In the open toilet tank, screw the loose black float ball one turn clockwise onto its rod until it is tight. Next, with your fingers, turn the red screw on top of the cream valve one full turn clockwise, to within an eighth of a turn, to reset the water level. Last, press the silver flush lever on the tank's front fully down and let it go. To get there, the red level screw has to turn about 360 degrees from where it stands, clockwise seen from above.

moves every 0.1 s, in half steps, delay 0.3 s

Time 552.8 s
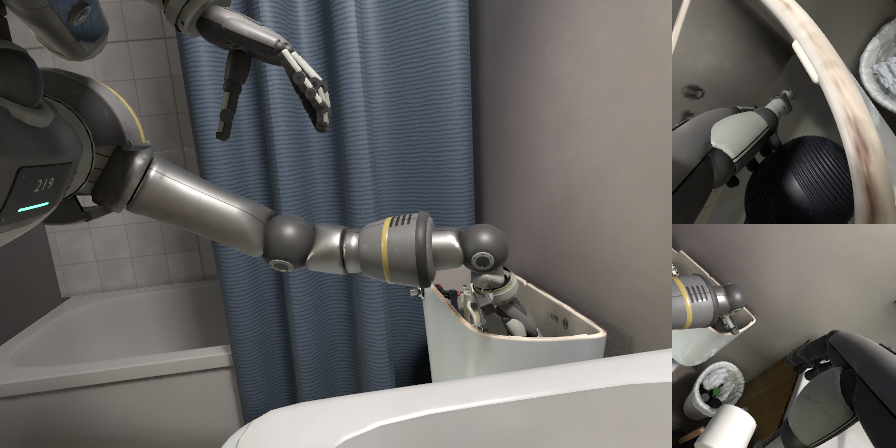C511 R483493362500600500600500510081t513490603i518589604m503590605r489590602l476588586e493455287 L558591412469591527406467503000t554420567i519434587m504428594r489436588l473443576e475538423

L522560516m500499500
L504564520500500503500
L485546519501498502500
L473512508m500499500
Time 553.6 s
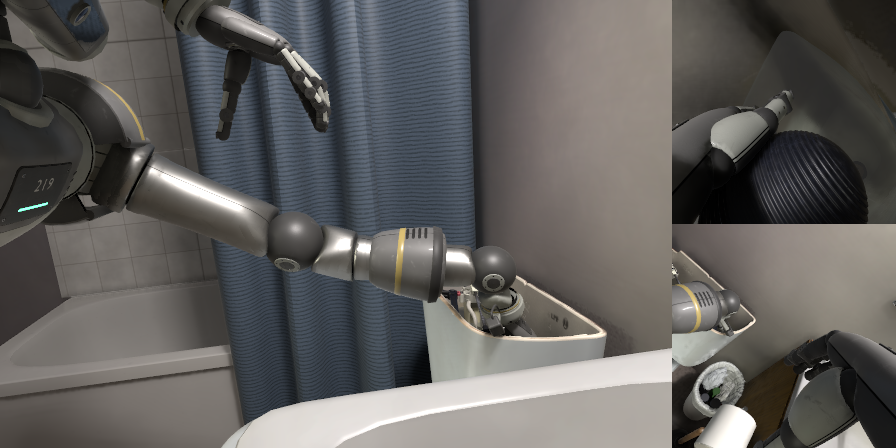C511 R484493362500600500600500510081t513490603i518589604m503590605r489590602l476588586e493455287 L560601415467590527406465502000t554420567i519432588m504430593r489434589l473442576e477538418

L495472491500500497500i500504499r500503499l501504499e496496517
L491476492l501504499
L488478495500500500500m500502500r500505499
L485482495500500500500i500505499m500504500r500506498l500499500
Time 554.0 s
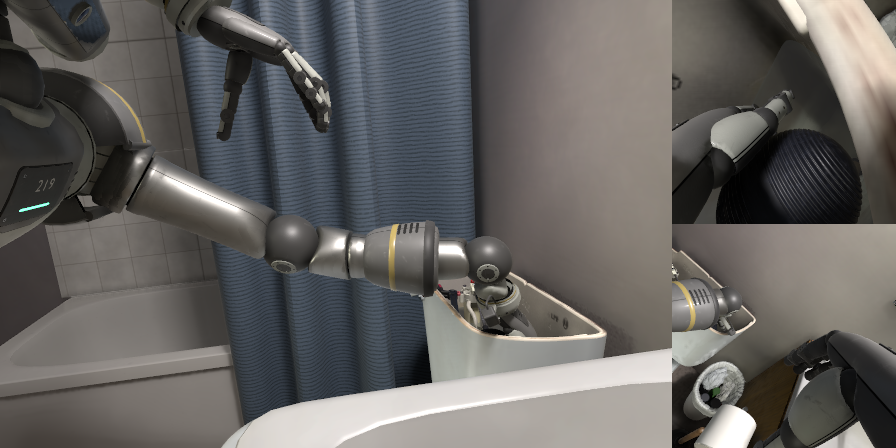C511 R484493362500600500600500510081t513490603i518589604m503590605r489590602l476588586e493455287 L560595413468591527406466503000t554420567i519430588m504428593r489431590l473441577e477537420

L493482495l500499500
L512478492i500500501m500505500
L516482491499500498500i500498501r500499501
L509490495m500501500r500498501
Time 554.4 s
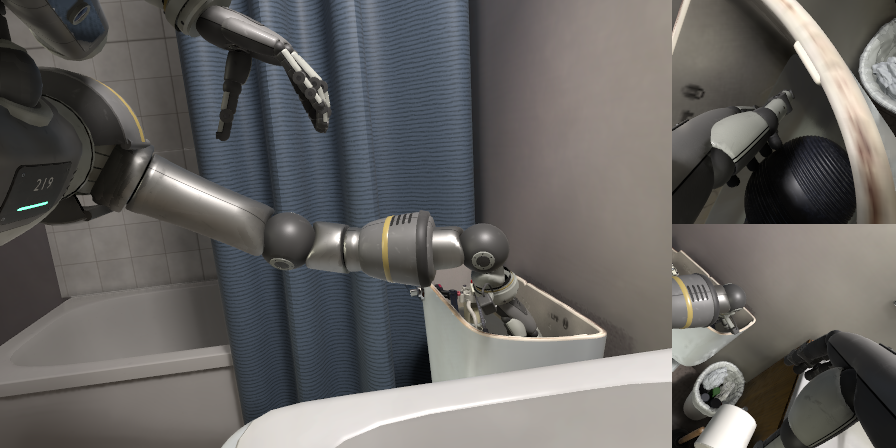C511 R483493362500600500600500510081t513490603i518589604m503590605r489590602l476588586e493455287 L558591412469591527406467503000t554420567i519434587m504428593r489436588l474443576e475538423

Lm500499500
Lm500498500
hold
L503504500
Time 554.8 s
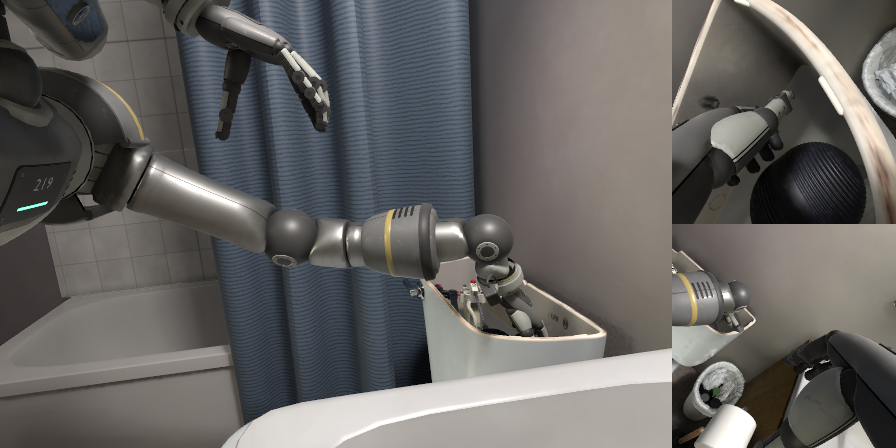C511 R483493362500600500600500510081t513490603i518589604m503590605r489590602l476588586e493455287 L560588411469591527406467504000t554420567i519433588m504431593r489435589l474443576e477536422

L517528507501500502500
L525554513501498504500
L513566518501498504500
L492560521
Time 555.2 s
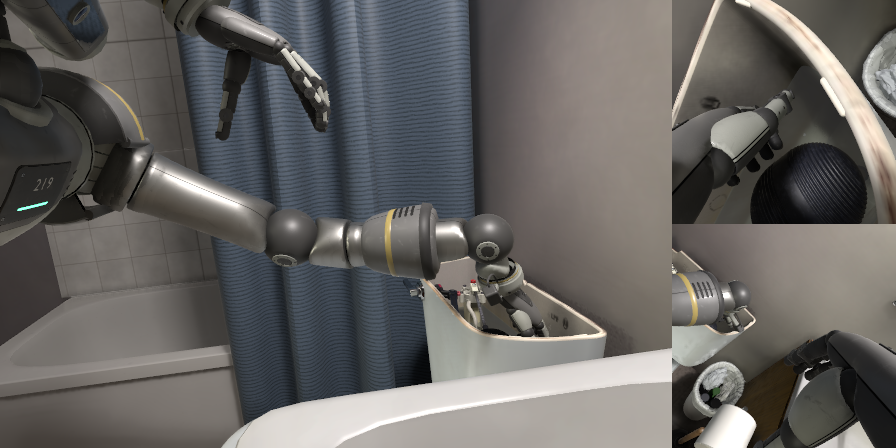C511 R483493362500600500600500510081t513490603i518589604m503590605r489590602l476588586e493455287 L562591411469591527406467503000t554420567i519433588m504429593r489435589l474443576e478535419

L476530515500500500500
L470500505
L482482497
L492480494
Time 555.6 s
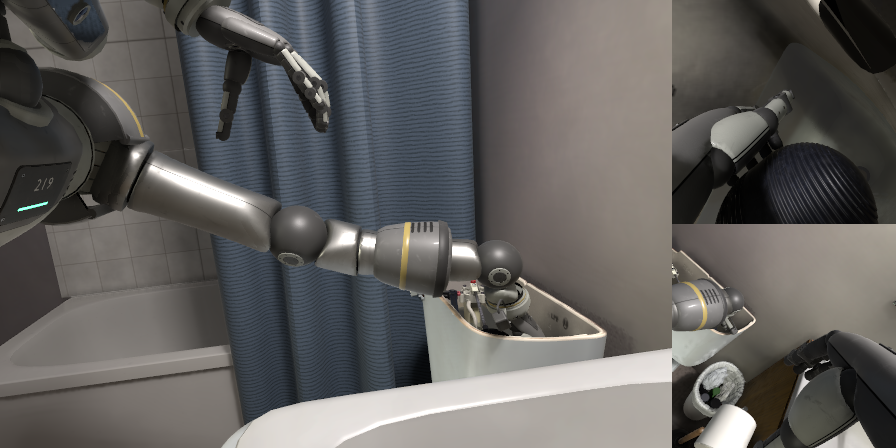C511 R483493362500600500600500510081t513490603i518589604m503590605r489590602l476588586e493455287 L562602415466590527407465502000t554420567i519433588m504429593r489435589l474443576e479536416

L499472490500500497500i500502499
L499464487i500504498l501505499
L498460486r501504499
L494464487i499506498l501506498
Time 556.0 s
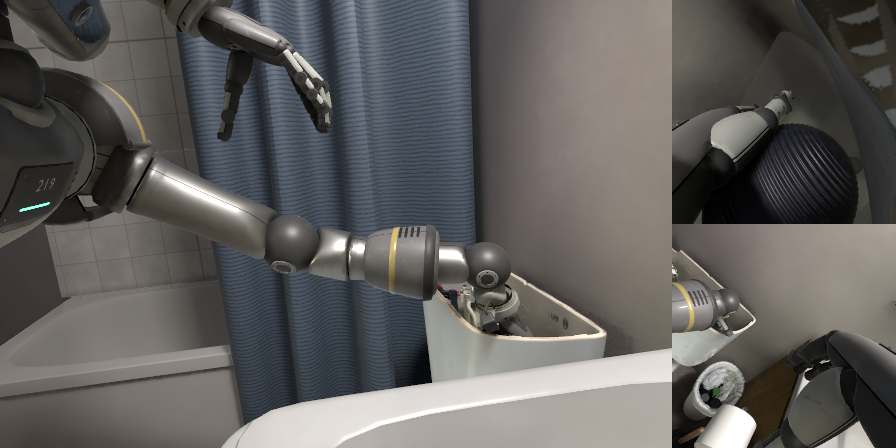C511 R484493362500600500600500510081t513490603i518589604m503590605r489590602l476588586e493455287 L559600415466590527407464502000t554420567i520429590m504429594r488432590l473438578e477538420

L488476492500500497500i499506498m500505499r501507498
L488478495500500497500i499508498m500506498r501508498l500500499
L496476493i500509498r501509497l500498501
L508472491i500509498m501508498r501511497
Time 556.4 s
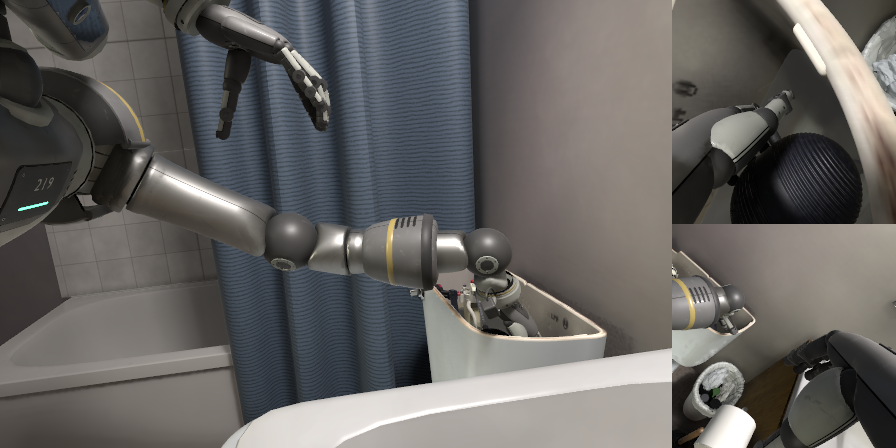C511 R484493362500600500600500510081t513490603i518589604m503590605r489590602l476588586e493455287 L560593412468591527406466503000t554420567i520428589m504426594r489429590l474444576e476538421

L509484492i500501500r500506498
Li500497501m500501500r500498501
Li500496502m500498501r499496502
Lm500497501
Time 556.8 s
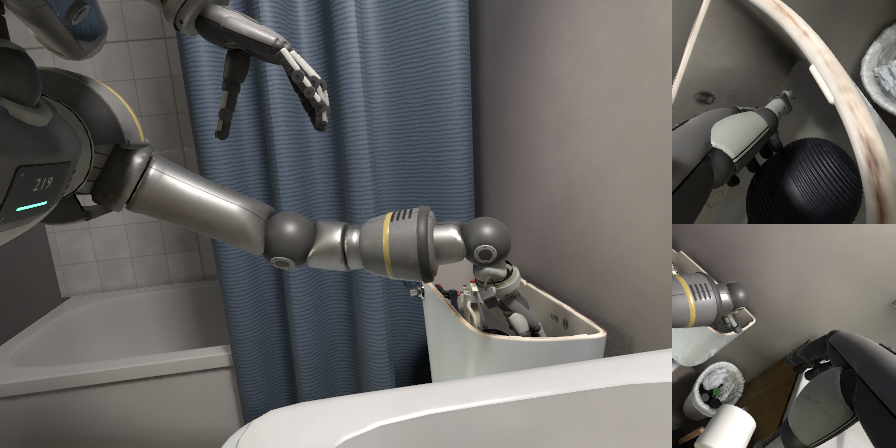C511 R483493362500600500600500510081t513490603i518589604m503590605r489590602l476588586e493455287 L560588411469591527406467503000t554420567i519437586m505432592r489439587l474443577e477536421

hold
Lr500499500
hold
L501490502499498498500
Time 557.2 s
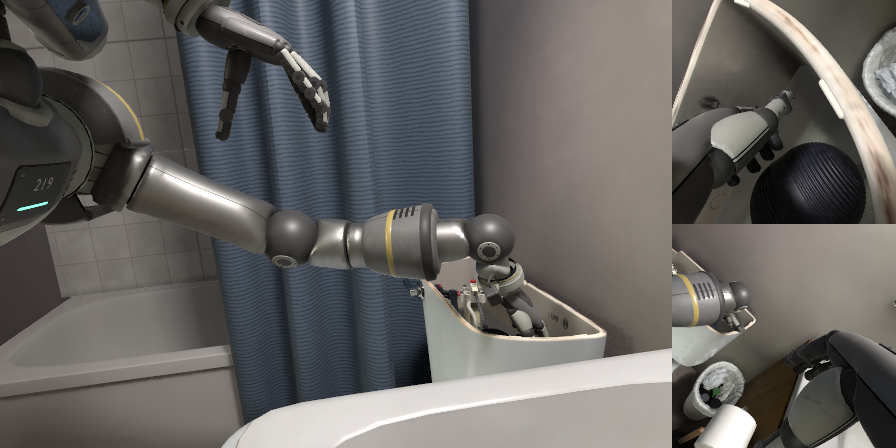C511 R483493362500600500600500510081t513490603i518589604m503590605r489590602l476588586e493455287 L560588410469591527406467503000t554420567i519433588m504430593r489435589l474443577e477536421

L502454514496488490500
L502420530494476484500e490488546
L502416554494472484500
L504430574494472484500
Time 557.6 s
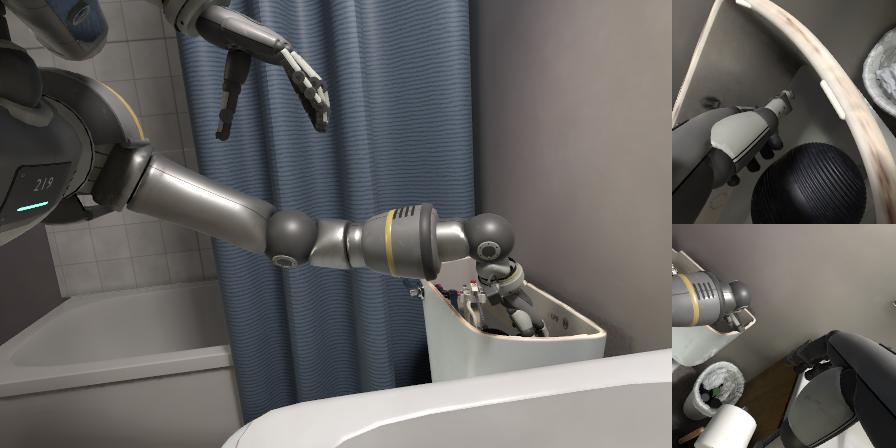C511 R484493362500600500600500510081t513490603i518589604m503590605r489590602l476588586e493455287 L561586411469592526405468502000t554420567i519433588m504430593r489434589l474443577e476536423

L505448588493470483500
L508462597493470483500
L506474601493472483500
L506484604493472483500
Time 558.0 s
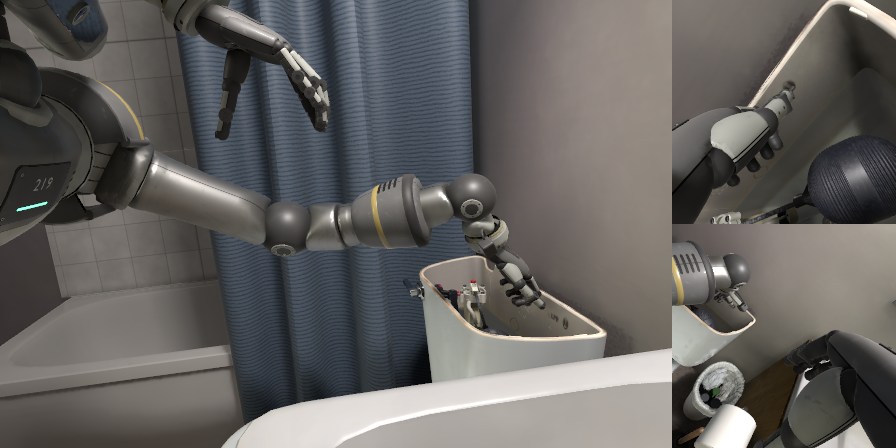C511 R484493362500600500600500510081t513490603i518589604m503590605r489590602l476588586e493455287 L562570423477596516404480483000t554420567i519433588m504430593r489434589l474443577e473533434

L507492605493472483500
L509496604494472484500
L507500603494472484500e488486526
L505502594494474484500e490486522
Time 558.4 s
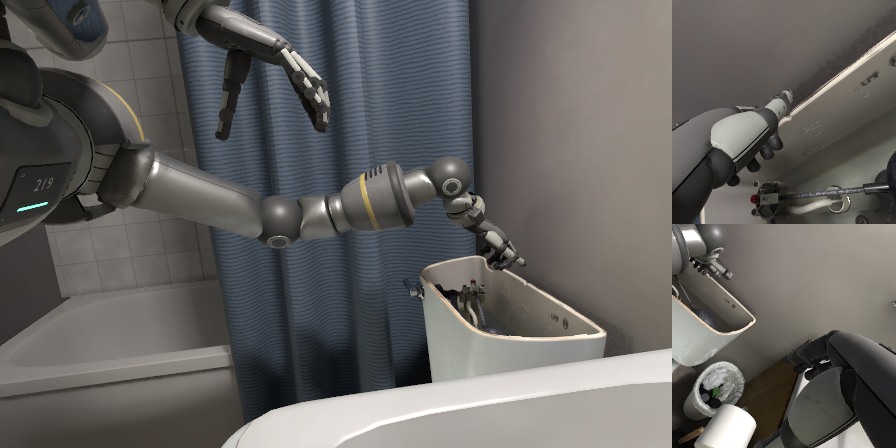C511 R483493362500600500600500510081t513490603i518589604m503590605r489590602l476588586e493455287 L563565445488599507408491463000t554420567i519433588m504430593r489434589l474443577e469532442

L502502557496484490500
L502500517
hold
hold
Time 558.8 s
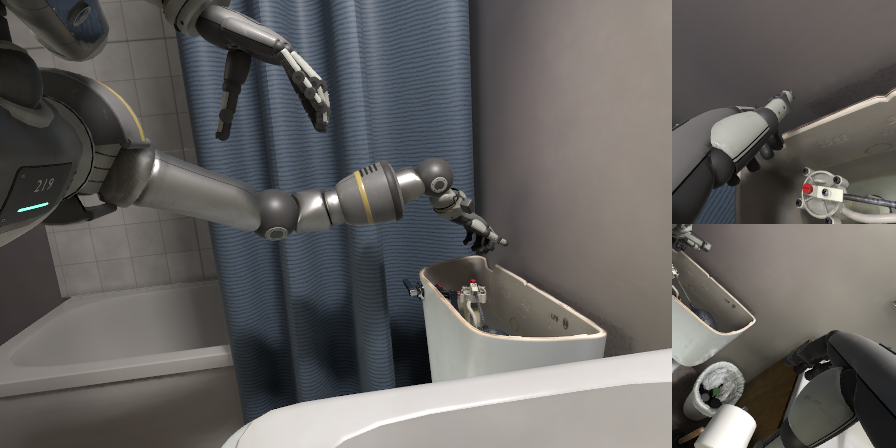C511 R483493362500600500600500510081t513490603i518589604m503590605r489590602l476588586e493455287 L565565466499600500417499445000t554420567i519433588m504430593r489434589l474443577e467529446

hold
hold
hold
L500500497
